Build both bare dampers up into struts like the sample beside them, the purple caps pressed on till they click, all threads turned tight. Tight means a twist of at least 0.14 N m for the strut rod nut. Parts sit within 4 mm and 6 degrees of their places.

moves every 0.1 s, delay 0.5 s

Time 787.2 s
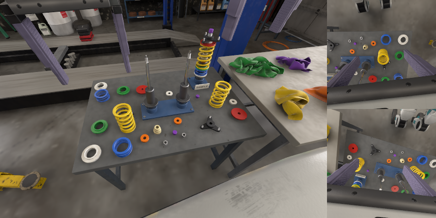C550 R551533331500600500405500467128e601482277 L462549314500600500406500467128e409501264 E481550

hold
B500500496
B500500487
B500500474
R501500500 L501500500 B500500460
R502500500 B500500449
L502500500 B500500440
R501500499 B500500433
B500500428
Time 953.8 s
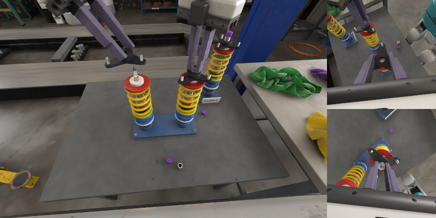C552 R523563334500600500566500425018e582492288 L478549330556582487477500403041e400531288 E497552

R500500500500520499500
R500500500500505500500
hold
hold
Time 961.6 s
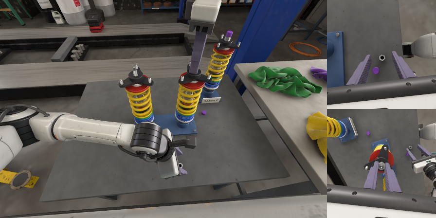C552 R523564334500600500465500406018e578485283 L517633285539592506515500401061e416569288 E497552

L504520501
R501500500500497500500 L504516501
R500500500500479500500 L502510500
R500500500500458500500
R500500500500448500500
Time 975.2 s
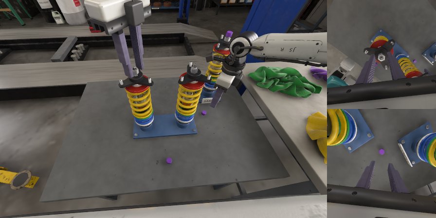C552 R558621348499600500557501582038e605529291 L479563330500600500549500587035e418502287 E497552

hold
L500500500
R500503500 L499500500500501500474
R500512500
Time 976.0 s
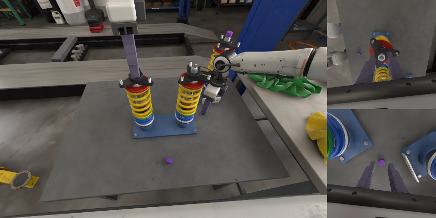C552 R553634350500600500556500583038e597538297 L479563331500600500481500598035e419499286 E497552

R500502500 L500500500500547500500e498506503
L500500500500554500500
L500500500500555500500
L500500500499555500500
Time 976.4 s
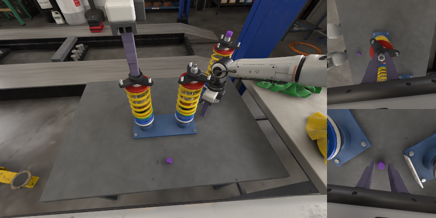C552 R553641350500600500556500583038e596541297 L479563331500600500483500599019e419499286 E497552

L500500500500555500500
L500500500500555500500
L500500500500555500500
L500500500500555500500
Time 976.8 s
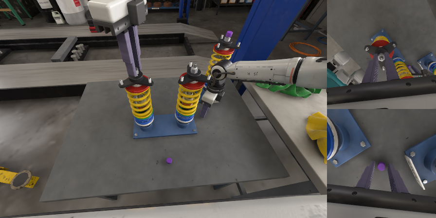C552 R553643350500600500556500583038e595542298 L479563331500600500550500587018e418501287 E497552

L500500500500555500500
L500500500500555500500
L500500500500555500500e501504502
L500500500500555500500
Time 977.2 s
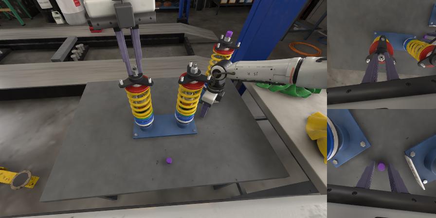C552 R553643350500600500556500583038e595542298 L479563331500600500598500522018e417506289 E497552

L500500500500555500500
L500500500500555501500
L500500500500555501500
L500500500500555500500e500500500
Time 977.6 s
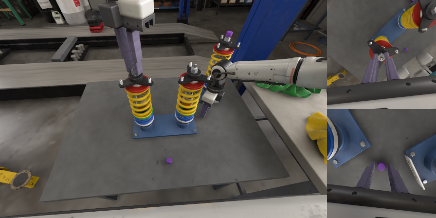C552 R553643350500600500556500583038e595542298 L479563330500600500582500443018e417510290 E497552

L500500500500555500500e500495498
L500500500500555500500
L500500500500555500500
L500500500500555500500e500499500
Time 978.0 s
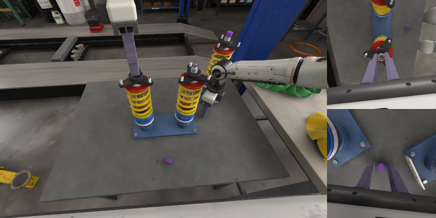C552 R553642350500600500556500583038e595542298 L479563331500600500513500401018e417512291 E497552

L500500500500555500500e501494499
L500500500500554500500
L500500500500555500500
L500500500500555500500
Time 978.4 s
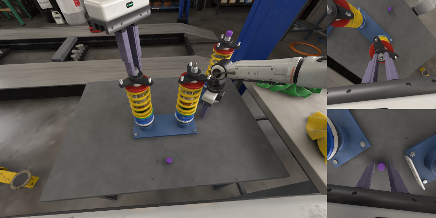C552 R553642350500600500556500583038e595542298 L479562331500600500436500423018e417512291 E497552

L500500500500555501500
L500500500500555500500
L500500500500546500500
L500500500500525500500
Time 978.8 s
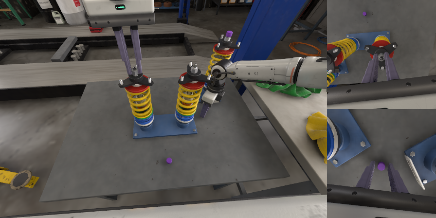C552 R553642350500600500556500583038e595542298 L479563331500600500400500495018e417513291 E497552

hold
hold
L500500500500500500512
L500500500500499500500
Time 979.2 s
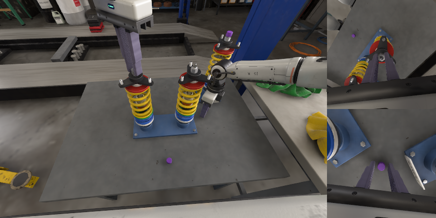C552 R553643350500600500556500583038e595542298 L479563331500600500428500569018e417516293 E497552

hold
L500500500500497500500
L500500500500479500500e501494499
L500500500500458500500
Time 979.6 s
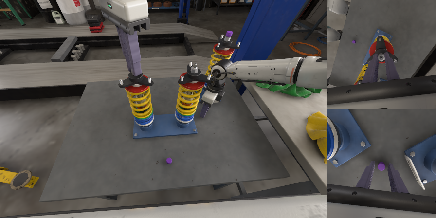C552 R553642350500600500556500583038e595542298 L479563331500600500438500578018e417517293 E497552

L500499500500448500500e499489496
L500500499500447500500e499483494
L500500500500447500500
L500500500500447500500
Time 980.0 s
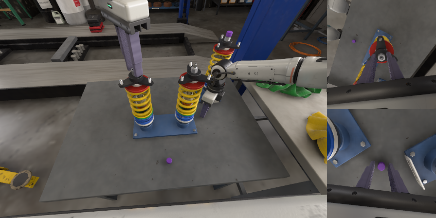C552 R553642350500600500556500583038e595542298 L479563331500600500433500574030e417517293 E497552

L500500500500446500500
L500500500500446500500e500490496
L500500500500447500500
L500500500501447500500
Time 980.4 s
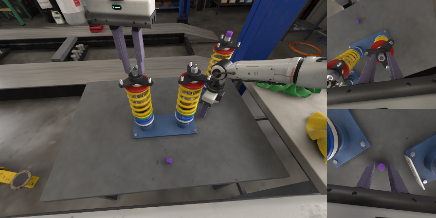C552 R553643350500600500556500583038e595542298 L479563330500600500400500507030e417511291 E497552

L500500500500447500500
L500499500500447499500
L500500500500446500500e501489494
L500500500500446500500
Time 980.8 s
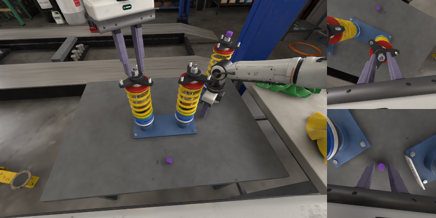C552 R553643350500600500556500583038e595542298 L479563330499600500426499433030e417508290 E497552

L501499500501447500500
L500500500501447500500
L500501500500447500500
L500500500500447500500
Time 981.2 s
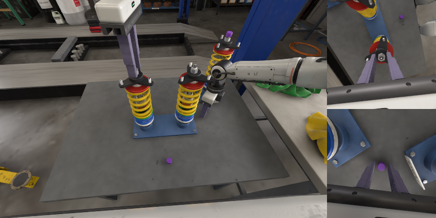C552 R553643350500600500556500583038e595542298 L479563330500600500497500400030e417505288 E497552

L500500500500447500500
L500500500500447500500
L500500500500446500500
L500500500501446500500
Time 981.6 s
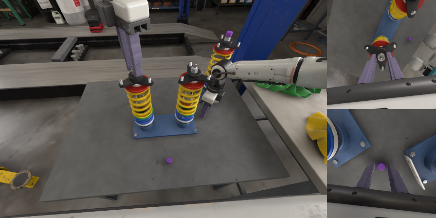C552 R553643350500600500556500583038e595542298 L479563331500600500570500429030e418500286 E497552

L500500500501447500500
L500500500500447500500
L500500500500447500500e507487492
L500499500500451500500
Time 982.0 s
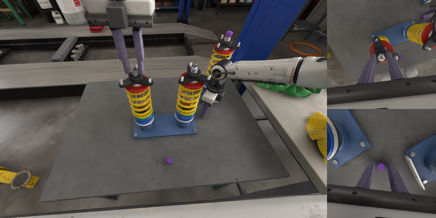C552 R553643350500600500556500583038e595542298 L479563330500600500600500501030e420496285 E497552

L500499499500469500500
L500500500500489500500
hold
hold
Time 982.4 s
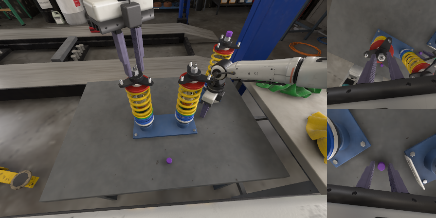C552 R553643350500600500556500583038e595542298 L479563331500600500568500573030e421492282 E497552

L500500500500501500479
hold
hold
L500500500500503500500
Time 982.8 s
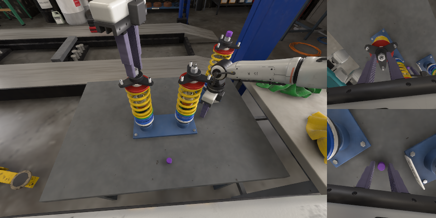C552 R553643350500600500556500583038e595542298 L479563330500600500536500593030e424489280 E497552

L500500500500521500500
L500500500500541500500
L500500500500550500500
L500500500500552500500
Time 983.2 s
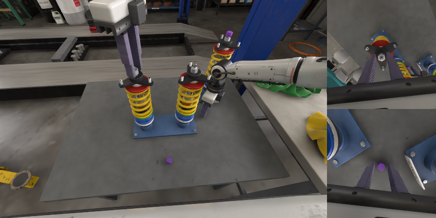C552 R553643350500600500556500583038e595542298 L479563330500600500537500593030e424489280 E497552

L500500500500552500500
L500500500500552500500e496509505
L500500500500552500500
L500500500500552500500
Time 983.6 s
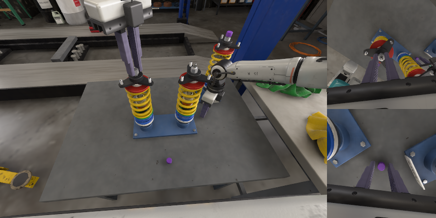C552 R553643350500600500556500583038e595542298 L479563330500600500571500570018e422491281 E497552

L500500500500552500500
L500500500500552500500
L500500500500552500500e499507504
L500500500500552500500
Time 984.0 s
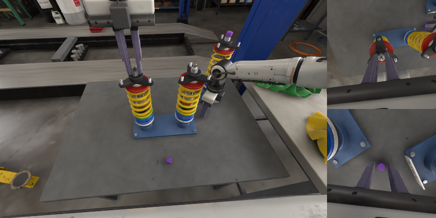C552 R553643350500600500556500583038e595542298 L479563330500600500600500499018e420496284 E497552

L500500500500552500500
L500500500500552501500
L500500500500552501500
L500500500500552500500
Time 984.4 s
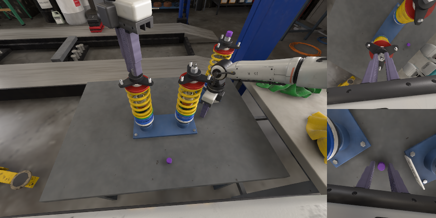C552 R553643350500600500556500583038e595542298 L479563330500600500570500429018e418501286 E497552

L500500500500552500500e500506503
L500500500500552500500
L500500499500552500500
L500500499500552500500
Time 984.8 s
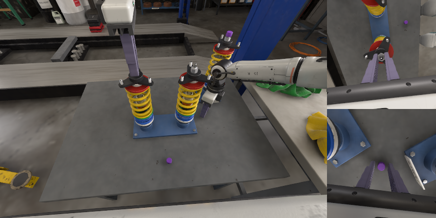C552 R553643350500600500556500583038e595542298 L479563331500600500499500400018e417504288 E497552

L500500499500552501500
L500500499500552501500e502503502
L500500499499552500500
L500500499499552500500
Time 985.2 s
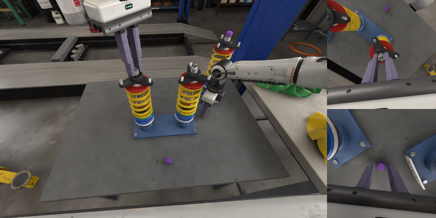C552 R553643350500600500556500583038e595542298 L479563331500600500429500430018e417508290 E497552

L500500499500552501500
L500500499500549501500
L500500499500531500500
hold
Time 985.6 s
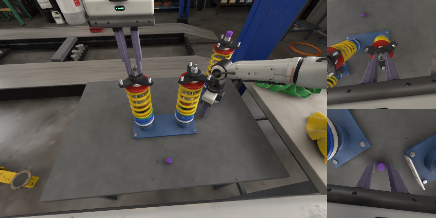C552 R553643350500600500556500583038e595542297 L479563331500600500400500500018e417511291 E497552

hold
hold
L500500499500499500512
hold
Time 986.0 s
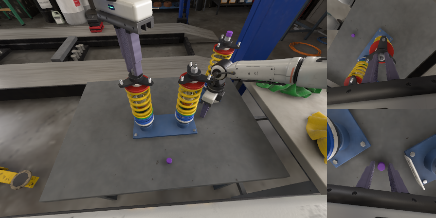C552 R553643350500600500556500583038e595542297 L479563330500600500426500567018e417514292 E497552

hold
L500500500500496500500
L500500501500478500500
L500500500500458500500
L500500500500449500500e500491497
L500500500500447500500
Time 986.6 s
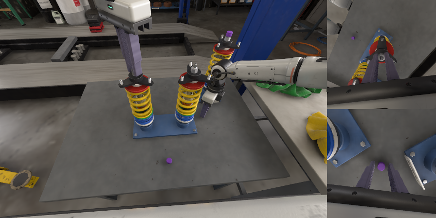C552 R553643350500600500556500583038e595542297 L479563330500600500428500569024e417514292 E497552

L500499500500446500500
L500500500500446500500
L500500500500447500500
L500500500500447499500e499491496
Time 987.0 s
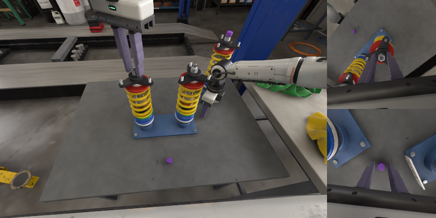C552 R553643350500600500556500583038e595542298 L479563330500600500410500543030e417514292 E497552

L500500500500446499500
L500500500500446500500
L501500501500447500500
L500500500500447500500
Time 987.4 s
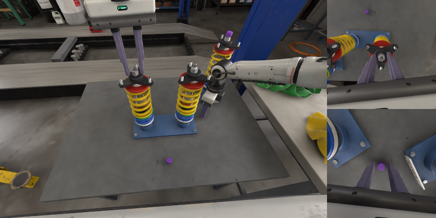C552 R553643350500600500556500583038e595542298 L479563330499600500407500464030e417510291 E497552

L500499500500447500500e500489494
L500500500500447500500
L500500500501447500500
L500500500501447500500
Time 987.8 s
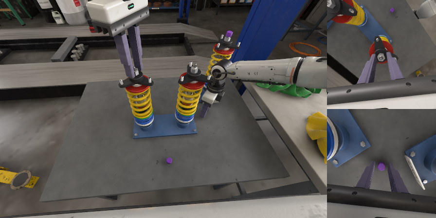C552 R553643350500600500556500583038e595542298 L479563331500600500461500408030e417507289 E497552

L500500500500446500500
L500500500500446500500
L500500500500447500500e503488494
L500500500500447500500
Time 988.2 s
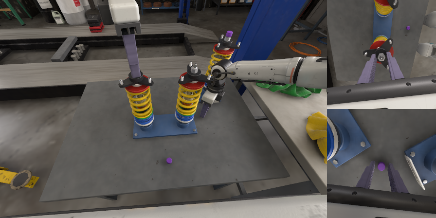C552 R553643350500600500556500583038e595542298 L479563331500600500539500408030e418503288 E497552

L500500500500447500500
L500500500501447500500
L500500499501447500500e505487492
L500500500500447500500
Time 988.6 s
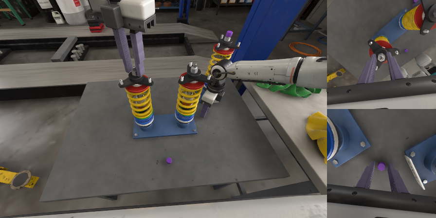C552 R553643350500600500556500583038e595542298 L479563331500600500594500465030e419499286 E497552

L500499500500447500500
L500500500500450500500
L500500500500469500500
L500500500500489500500
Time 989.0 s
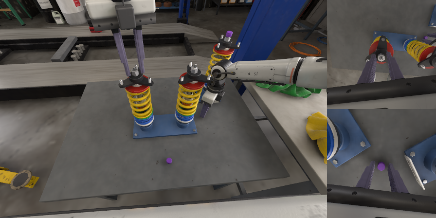C552 R553643350500600500556500583038e595542298 L479563331500600500590500543030e420494283 E497552

hold
hold
L500500500500501500479
hold
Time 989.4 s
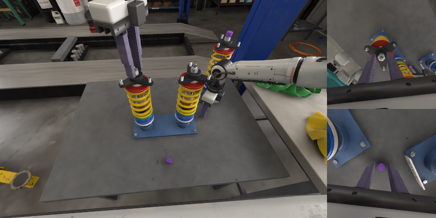C552 R553642350500600500556500583038e595542298 L479563330500600500533500594030e423489280 E497552

hold
L500500500500503500500
L500500500500522500500
L500500500500542500500
L500500500500552500500e494509505
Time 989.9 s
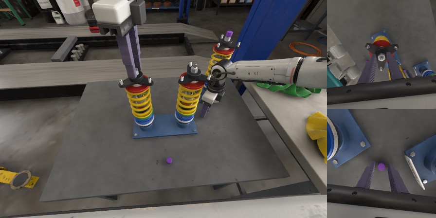C552 R553642350500600500556500583038e595542298 L479563330500600500524500597030e424489280 E497552

L500500500500553500500
L500500500500553500500
L500500500500554500500
L500500500500554500500
